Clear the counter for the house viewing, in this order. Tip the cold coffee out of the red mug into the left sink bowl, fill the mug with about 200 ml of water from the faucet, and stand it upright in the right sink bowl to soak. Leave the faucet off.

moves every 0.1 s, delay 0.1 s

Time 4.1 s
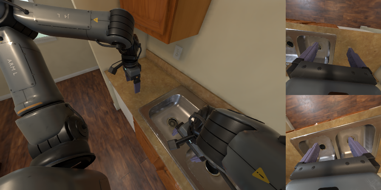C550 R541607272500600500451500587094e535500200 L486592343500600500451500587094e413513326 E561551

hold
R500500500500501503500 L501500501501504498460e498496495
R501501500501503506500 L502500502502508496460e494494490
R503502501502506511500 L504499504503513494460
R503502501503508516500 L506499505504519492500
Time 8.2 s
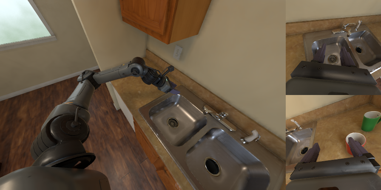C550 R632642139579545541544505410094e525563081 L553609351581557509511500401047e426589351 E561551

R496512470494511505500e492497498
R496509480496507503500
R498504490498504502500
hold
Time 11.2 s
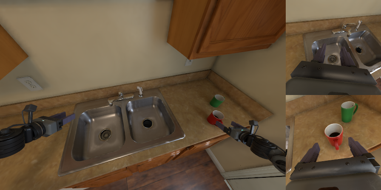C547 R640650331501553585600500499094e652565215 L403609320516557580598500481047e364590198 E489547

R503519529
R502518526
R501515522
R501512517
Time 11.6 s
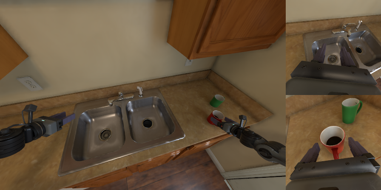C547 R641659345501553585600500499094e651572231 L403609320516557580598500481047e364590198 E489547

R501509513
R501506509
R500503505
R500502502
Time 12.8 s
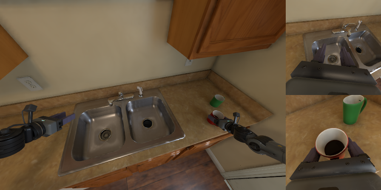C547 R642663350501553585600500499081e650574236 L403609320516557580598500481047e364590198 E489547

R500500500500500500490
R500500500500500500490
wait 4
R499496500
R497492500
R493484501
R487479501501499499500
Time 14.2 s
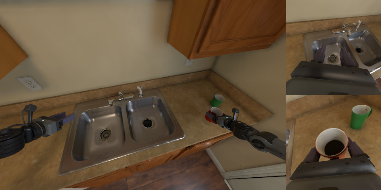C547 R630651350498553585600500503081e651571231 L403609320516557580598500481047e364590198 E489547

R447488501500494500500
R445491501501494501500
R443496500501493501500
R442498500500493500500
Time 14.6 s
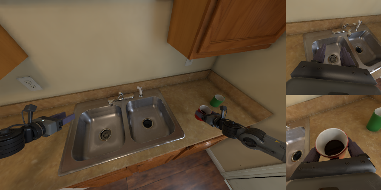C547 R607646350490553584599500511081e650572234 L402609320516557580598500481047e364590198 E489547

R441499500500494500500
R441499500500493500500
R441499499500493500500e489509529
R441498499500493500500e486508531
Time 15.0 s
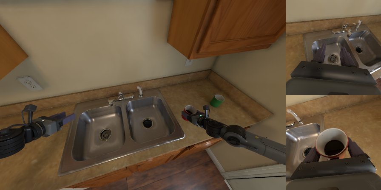C547 R577647350481553582597500523081e646577248 L403609320516558580598500481047e364590198 E489547

R441497500501493501500e483509532
R441500498500493501500
R441500496500494500500
R441499495500494500500
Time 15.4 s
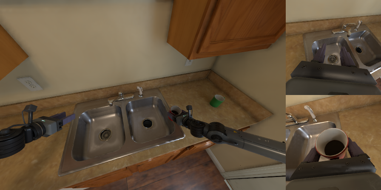C547 R551647349473553580595500533081e637582262 L403609320516558580598500481047e364590198 E489547

R442498494500493500500e474509532
R443499493500493500500e471507532
R442499492500493500500
R442499490500493500500
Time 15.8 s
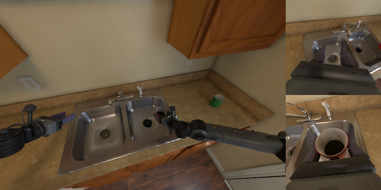C547 R528646346466553577591500541081e628584273 L403609320516558580598500481047e364590198 E489547

R442499490500493501500
R442500490500493501500
R442500490500493500500
R442500490500493500500e456507522
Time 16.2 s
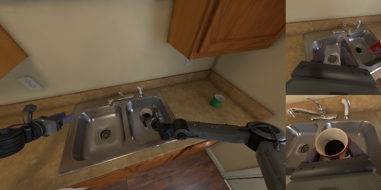C547 R502647342457553573586500550081e613590284 L403609320516557580598500481047e364590198 E489547

R442501490500494500500
R443502490500495500500
R444506488500496501500
R445509488500497501500
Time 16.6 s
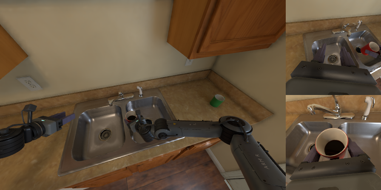C547 R477648337451553569582500557081e593594293 L402609320516558580598500481047e364590198 E489547

R445511488500498501500
R445510488499498501500
R445512487
R445512487499499501500
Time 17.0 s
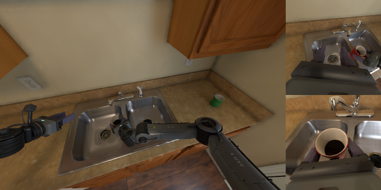C547 R452653332449553567580502560081e570600295 L403609320516557580598500481047e364590198 E489547

R447511488499499502500
R450511489499499502500
R457509491497502504500
R465507493495504507500
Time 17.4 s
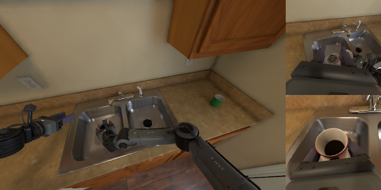C547 R429658327447553566579505561081e548604291 L403609320516557580598500481047e364590198 E489547

R475505495493506510500
R483502498492508511500
R488501500492508511500
R491500500493507510500
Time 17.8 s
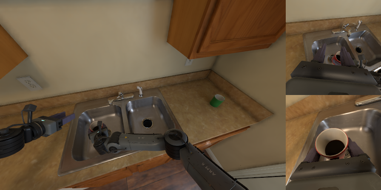C547 R419660325446553565583523551081e536608285 L403609320516557580598500481047e364590198 E489547

R494500500496506507500
R496500499497504504500
hold
R500498501500500501500
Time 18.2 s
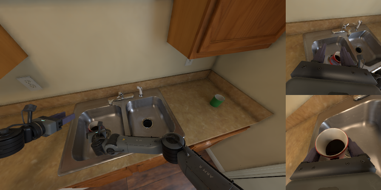C547 R416661325446552566584534542081e534611282 L402609320516558580598500481047e364590198 E489547

hold
hold
hold
hold
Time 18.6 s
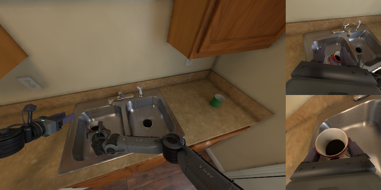C547 R416661325446552566584534543081e534611282 L403609320516557580598500481047e364590198 E489547

hold
hold
hold
R498499501499502503500
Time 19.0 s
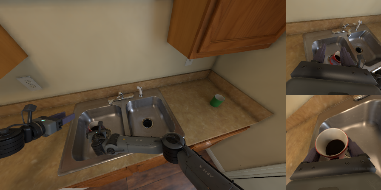C547 R416661325446552566584534543081e534611282 L403609320516557580598500481047e364590198 E489547

R496499501497503505500
R495499500496505508500
R494499501495507511500
R493500501494508513500
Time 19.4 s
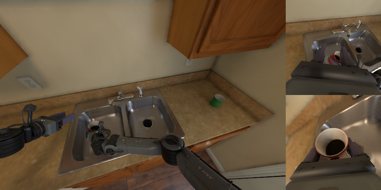C547 R414661325445550567583544536081e533612281 L403609320516557580598500481047e364590198 E489547

R493499502494508514500
R495499502494508515500
R497499503494507516500
R498499503495507515500
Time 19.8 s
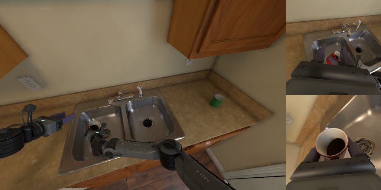C547 R412661326442543569573566519081e531617276 L403609320516557580598500481047e364590198 E489547

R499497503495507515500
R499495502495506515500
R500495503496505515500
R501494503497505515500
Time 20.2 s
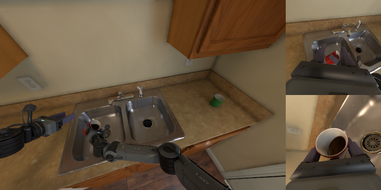C547 R411659328440535572557582507081e531620273 L403609320516557580598500481047e364590198 E489547

R501493502497505514500
R501492502497504514500
R502492503497503515500
R503493503498503515500
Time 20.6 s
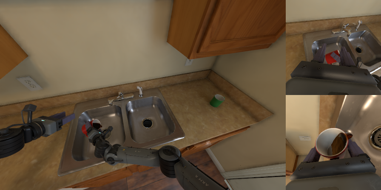C547 R412657328438527574541591501081e531622272 L402609320516557580598500481047e364590198 E489547

R503493502498503515500
R503492501498503515500
R503491502498502515500
R504490502498502515500
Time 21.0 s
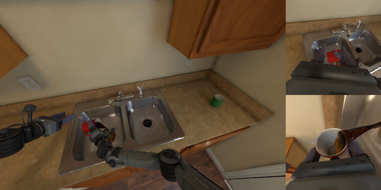C547 R413654329437515576519598496081e531626269 L403609320516558580598500481047e364590198 E489547

R505489502498502515500
R505489501498501516500
R505489501498500516500
R505489501498500516500
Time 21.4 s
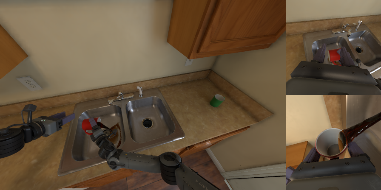C547 R415649330436503577495600492081e532628266 L403609320516557580598500481047e364590198 E489547

R505490501498500515500
R504492500499500512500
R503494500499500508500
R501498500500500504500
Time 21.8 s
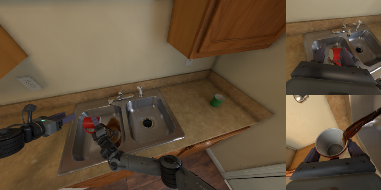C547 R418645330437492577476596490081e532631264 L403609320516557580598500481047e364590198 E489547

hold
hold
R500499501
hold
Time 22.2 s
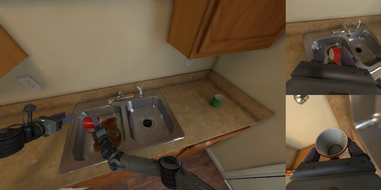C547 R418645330437491577474596490081e532631263 L403609320516557580598500481047e364590198 E489547

hold
R500499500
hold
R499501500500500498500
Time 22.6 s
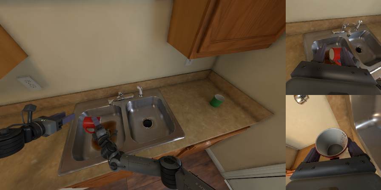C547 R418645330437491577474596490081e532631263 L403609320516557580598500481047e364590198 E489547

R498503500500500494500
R495507500501500488500
R492512499503499482500
R491514498504499477500
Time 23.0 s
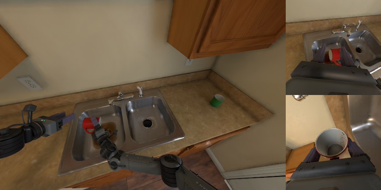C547 R416648330436499577488599491081e533630264 L403609320516557580598500481047e364590198 E489547

R492514498504498475500e499487513
R493514497504497474500 L502500503
R494513498504496474500 L507501508500498500500
R496511498505495474500 L515504515499496500500
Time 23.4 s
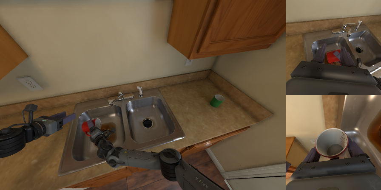C547 R413655329437519575527596498081e532626269 L403609321515558580598500482047e364590199 E489547

R501509500506493475500 L523505524498495500500
R508508504506492475500 L530506531498493500500
R513505507507491476500 L533507533498492500500
R516503509508490477500 L534508534498492500500
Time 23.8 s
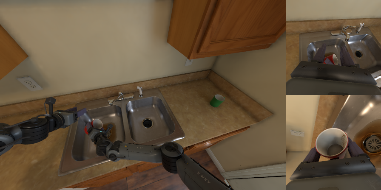C547 R415659329440536571561578511081e533620275 L414612332508560580600499491047e370598215 E489547

R519504510508490477500 L534508534498491501500
R524505512509489477500 L535507534498491501500
R530506515510488478500 L535507535498492500500
R537509520511488479500 L534508534498492500500
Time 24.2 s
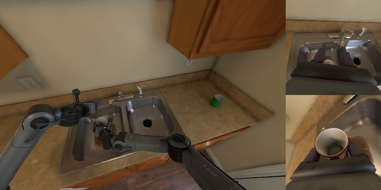C547 R424661334444548568581550532081e541614283 L429615347498562578600499503047e384602238 E489547

R542511523512488480500 L535508534498492500500
R543511525512487482500 L535508534498492500500
R540510526512488482500 L534508534498491500500
R528508528510490485500 L532508533498492500500
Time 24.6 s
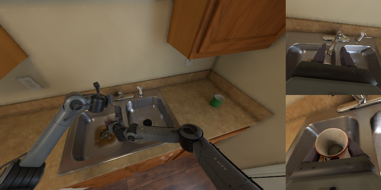C547 R444667346447552566582512556081e556605292 L446619364487565575598500518047e406599259 E489547

R509507529507493490500 L529509532498493500500
R494505529504497495500 L521514530499494499500
R485502528 L512519527500496499500
R484500522 L503522524500498500500
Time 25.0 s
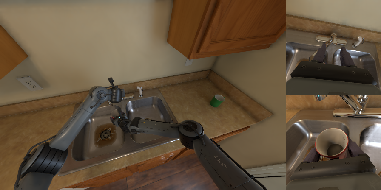C547 R445669357447553566578500562081e553603293 L456624376481567572597500526047e418595267 E489547

R488499513500500500500 L497522521
R494500507 L494521518
L494517516
R499499500 L495512513
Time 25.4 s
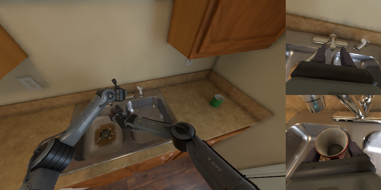C547 R441670363447553566578500562081e544603290 L455633385480567571596500527047e425593269 E489547

L497508508
L499505504500500500460
L499502502500500500460
L499500501500500500460
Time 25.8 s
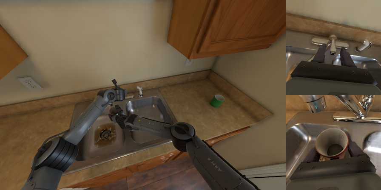C547 R441670363447553566578500562081e544603290 L454636388480567571596500527047e428592270 E489547

hold
L500500500500500500464
hold
hold
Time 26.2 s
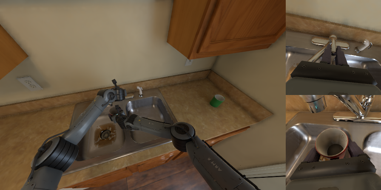C547 R441669363447553566578500562081e544603290 L454636388480567571596500527018e428592270 E489547

hold
hold
hold
hold
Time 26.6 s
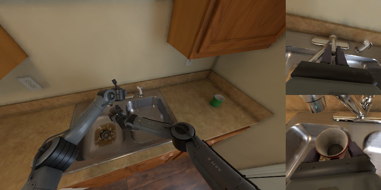C547 R441669363447553566578500562081e544603290 L454636388480567571596500527018e428592270 E489547

hold
L499496504
L498491509
L497488513
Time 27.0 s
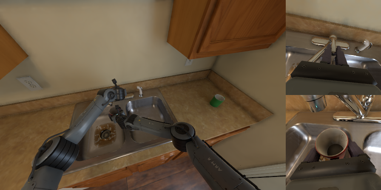C547 R441670362447553566578500562081e544603290 L454636389480568571596501527018e428592271 E489547

L497488513
L498493508
hold
L500498502
